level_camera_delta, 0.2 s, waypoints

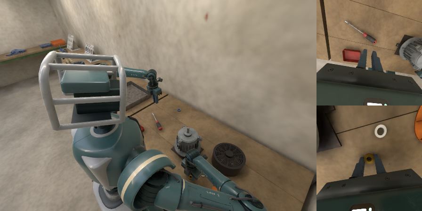R 108 855 407, -1 100 1, 64 1 -77, 29. L -77 614 848, 2 100 0, 65 -1 -76, 15. Base. Camera 869, -6 61 79, 100 10 0

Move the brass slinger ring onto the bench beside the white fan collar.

R500501500500500500521 L500500500 B500500500
